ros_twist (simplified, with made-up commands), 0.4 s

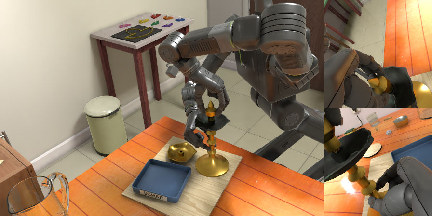R 360 246 92, -41 78 -47, 88 47 0, 3, tips 16 34 124, 16 60 126, 7 45 63, -10 43 56, -22 42 50. L 357 251 235, 0 0 -100, 87 -49 0, 26, tips 15 -26 124, 24 -68 125, 6 -68 125, -10 -41 60, -21 -40 54. Base. Camera 635 1002 758, -14 -83 -53, -97 23 -10

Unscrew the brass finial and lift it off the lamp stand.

right_twist: {linear: {x: 0.000, y: 0.000, z: 0.000}, angular: {x: 0.00, y: 0.00, z: 0.00}}
right_gripper: {position: 0.000}
right_thumb: {thumb_x: 0.000, thumb_y: 0.000, thumb_z: 0.000}
right_index: {index_x: 0.000, index_y: 0.000, index_z: 0.000}
right_middle: {middle_x: 0.000, middle_y: 0.000, middle_z: 0.000}
right_ring: {ring_x: 0.000, ring_y: 0.000, ring_z: 0.000}
right_little: {little_x: 0.000, little_y: 0.000, little_z: 0.000}
left_twist: {linear: {x: -0.001, y: -0.001, z: 0.000}, angular: {x: 0.00, y: 0.00, z: 1.60}}
left_gripper: {position: 0.011}
left_thumb: {thumb_x: 0.000, thumb_y: 0.000, thumb_z: 0.000}
left_index: {index_x: 0.000, index_y: 0.000, index_z: 0.000}
left_middle: {middle_x: 0.000, middle_y: 0.000, middle_z: 0.000}
left_ring: {ring_x: 0.000, ring_y: 0.000, ring_z: -0.004}
left_little: {little_x: -0.001, little_y: -0.002, little_z: -0.003}
cmd_vel: {linear: {x: 0.000, y: 0.000}, angular: {z: 0.000}}
